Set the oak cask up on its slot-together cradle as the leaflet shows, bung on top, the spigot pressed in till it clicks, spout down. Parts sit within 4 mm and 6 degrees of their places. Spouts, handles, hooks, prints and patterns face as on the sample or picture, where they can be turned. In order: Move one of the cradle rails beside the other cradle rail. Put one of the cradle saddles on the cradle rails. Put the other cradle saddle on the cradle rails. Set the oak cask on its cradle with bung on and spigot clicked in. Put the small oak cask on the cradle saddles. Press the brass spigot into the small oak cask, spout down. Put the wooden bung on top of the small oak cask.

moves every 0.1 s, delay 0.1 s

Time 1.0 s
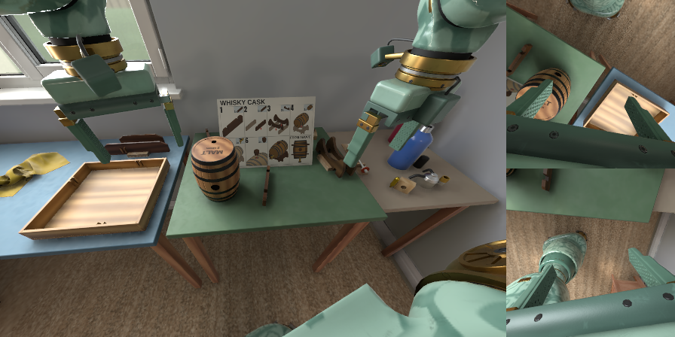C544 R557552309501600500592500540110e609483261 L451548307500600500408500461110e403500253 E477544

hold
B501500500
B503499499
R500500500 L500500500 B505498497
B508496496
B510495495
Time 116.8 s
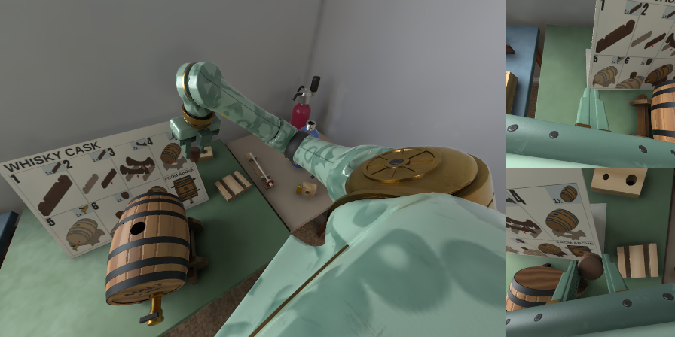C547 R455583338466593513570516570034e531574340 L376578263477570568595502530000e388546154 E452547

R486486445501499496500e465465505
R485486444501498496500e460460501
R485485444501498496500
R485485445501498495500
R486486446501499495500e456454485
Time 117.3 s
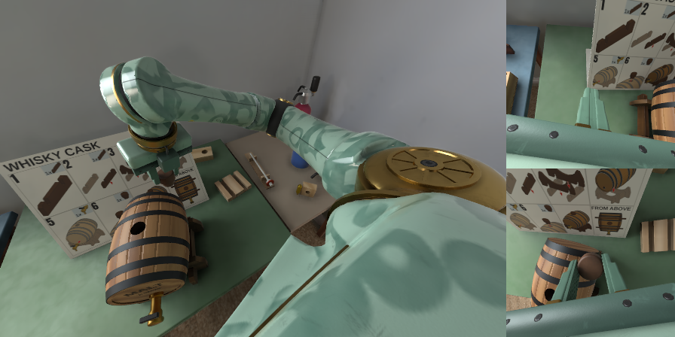C547 R447576309472595515569509572034e514553343 L376578263477570567595502530000e388546154 E452547

R486486447501499496500
R488488455501499497500
R492491468
R496495483500499499500
R499498493
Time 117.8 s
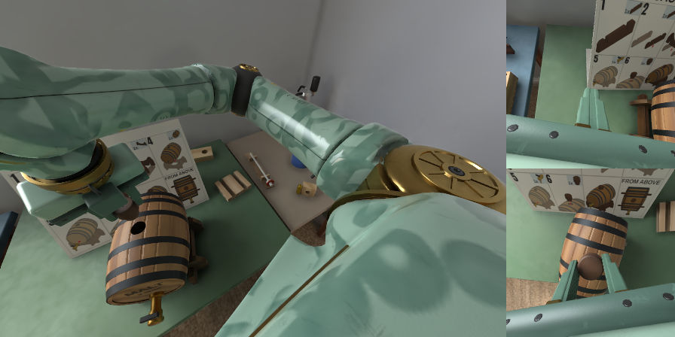C547 R441570286478596517568502574034e495534333 L376578263477570568595502530000e389546154 E452547

hold
hold
hold
R500502500
R500505501500500499500
R500510501
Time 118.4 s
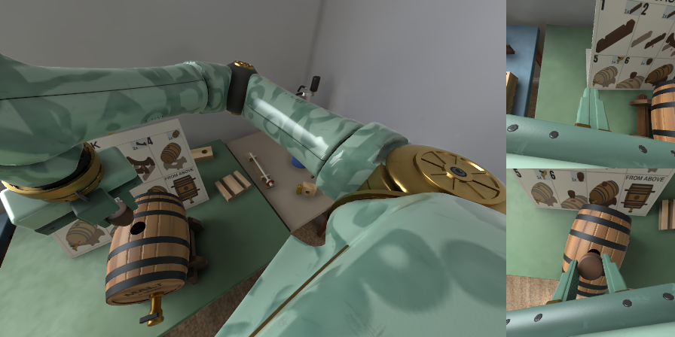C547 R440569284478596517567502574034e493533332 L376578263477570568595502530000e388545154 E452547

R500514501501500499500
R500516501501500499500e498514498
R501515500501500498500e498514498
R501513500
R501511500
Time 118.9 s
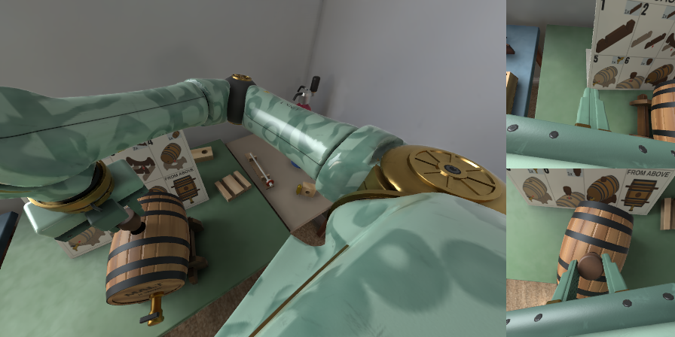C547 R440577285481596518567500574034e492539332 L376578263477570568595502530000e388546154 E452547

R500510500
R500509500
R500507499
R501505499
hold
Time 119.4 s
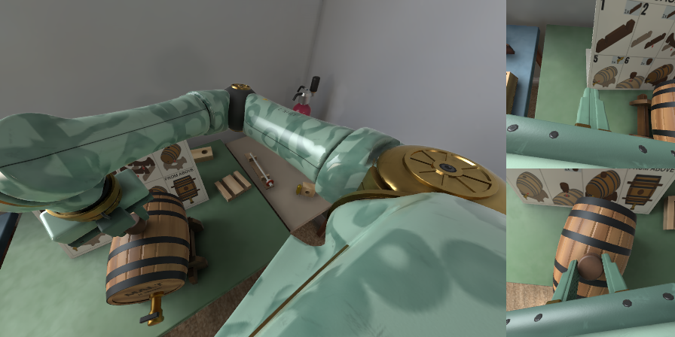C547 R440581285481596518567499574034e492543332 L376578263477570568595502530000e388546154 E452547

hold
R500502500
R500500500500500500500
R499500500500500499500
R498499499501500497500
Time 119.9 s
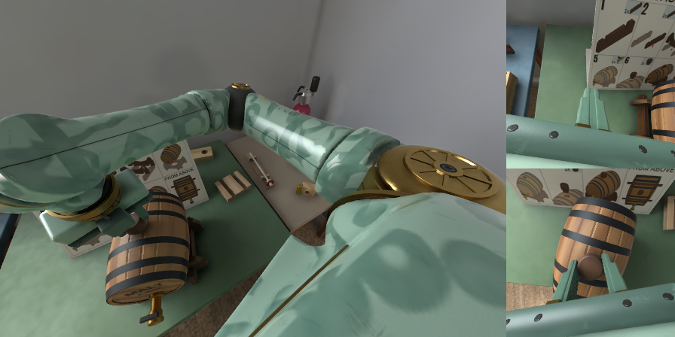C547 R440581285481596519567499574034e492543332 L376578263477570568595502530000e388546154 E452547

R497500499502500496500
R497500499502500496500
hold
hold
hold
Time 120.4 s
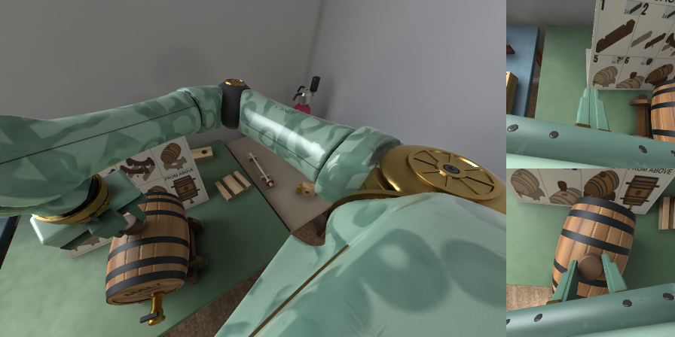C547 R439581285486597521567494574034e490540330 L376578263477570568595502530000e388546154 E452547

R500500500500500500520
R500499500
R500497500
R500493500
R500488500
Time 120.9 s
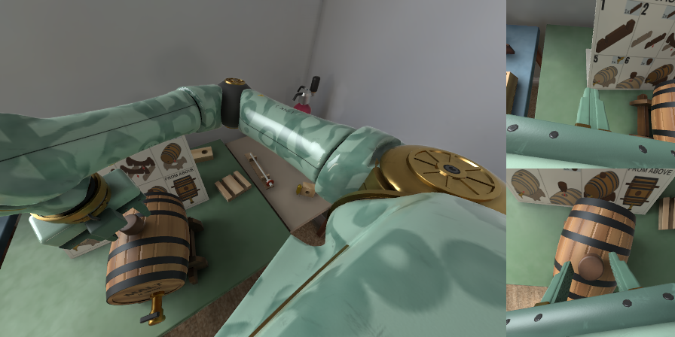C547 R439581285486597520567494574054e490540330 L376578263477570568595502530000e388546154 E452547

R500484501e501481500
R500486501e501482500
R500491501
R500496500
hold
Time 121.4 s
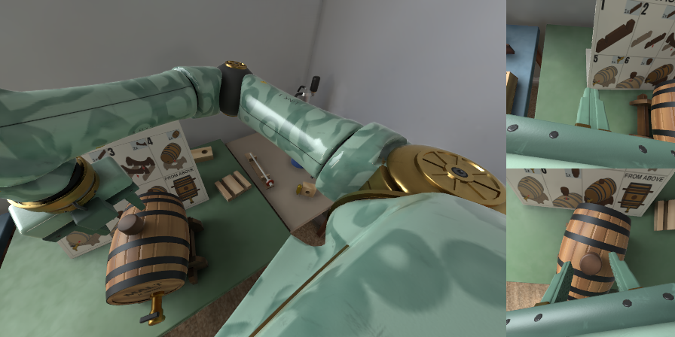C547 R438575285486597521567494574054e490533330 L376578263477570568595502530000e388546154 E452547

hold
R500499500500500500460
R500499500500500500460
R500499500500500500460
R501500499
hold
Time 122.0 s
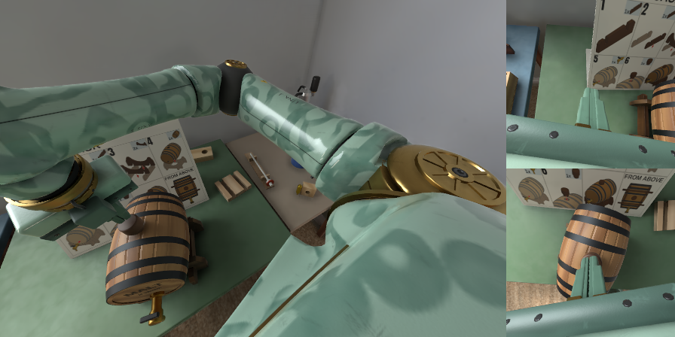C547 R438574285486597520567494574000e490532330 L376578263477570568595502530000e389546154 E452547

R501501500
R500503500
R500507500
R500510500
R501511500
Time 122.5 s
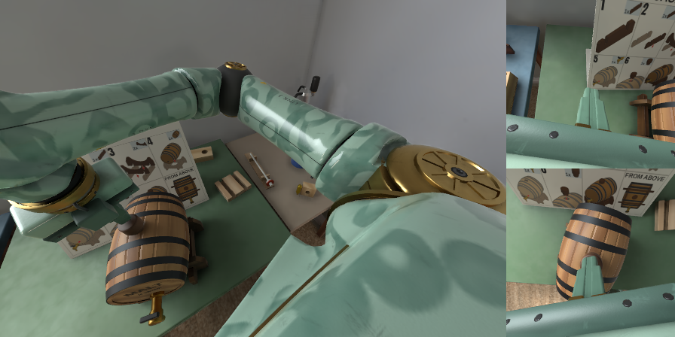C547 R438576285486597520567494574000e490533330 L376578263477570568595502530000e388546154 E452547

R501514500
R500518501
R499519502
R500517501
R501518500
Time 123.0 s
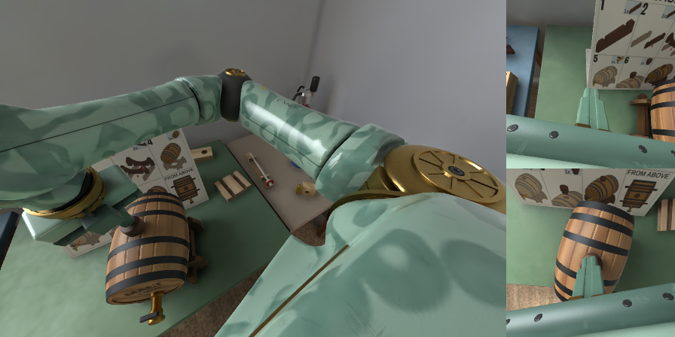C547 R438579285485597521567494574000e490536330 L376578263477570568595502530000e388546154 E452547

hold
hold
R501513500 L499500501500500500540
R501506500e500506500 L499500501500500500540
R502494501e501497501 L499499501500500500540
R505481502e504485502 L500499500500500500540
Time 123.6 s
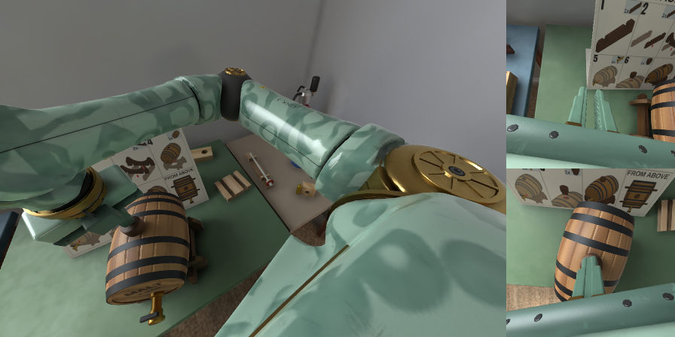C547 R438579285486597521567494574000e490536330 L376578263477570568595502530027e388546154 E452547

R514473507e512479508 L501498499500500500540
R524476512500500500540
R533484517500500500540 L501500500
R539487521500500500540
R541489521500500499540e539492521
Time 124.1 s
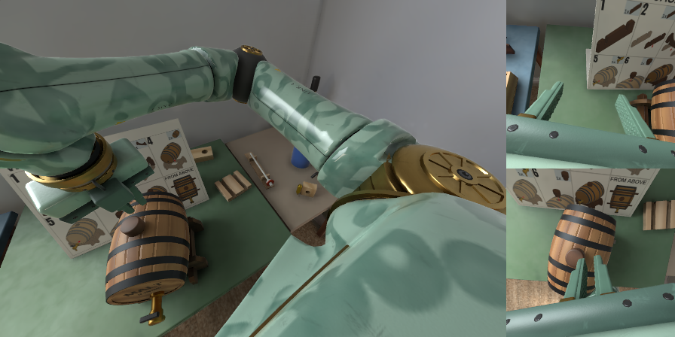C547 R447569290486597520567494574027e498527335 L376577263477570568595502530080e389545154 E452547

R538491519500500499540e539492518
R528494515e533488512
R519496510
R510497505
hold
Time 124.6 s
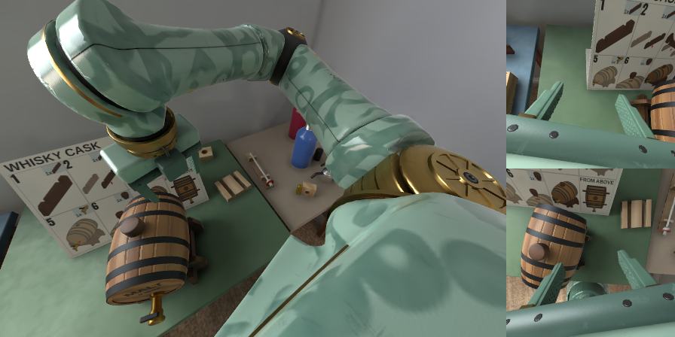C547 R463565299486597520567494574080e516523343 L376578263477570568595502530080e388546154 E452547

hold
hold
hold
hold
hold
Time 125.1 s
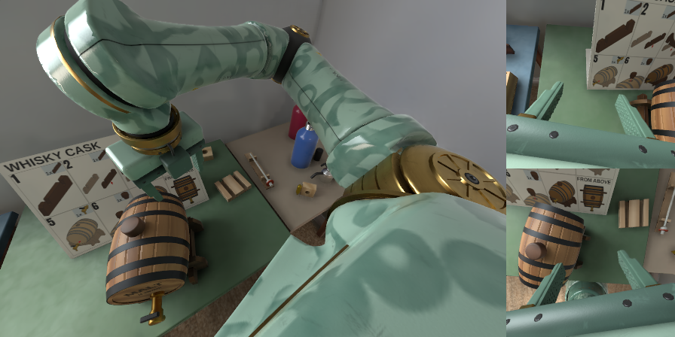C547 R464565299486597520567494574080e517522343 L376578263477570568595502530080e388546154 E452547

hold
hold
hold
hold
hold
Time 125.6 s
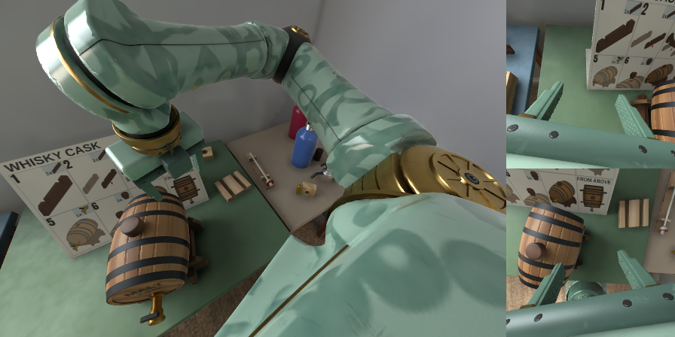C547 R464565299486597521567494574080e517522343 L376578263477570568595502530080e388546154 E452547

done
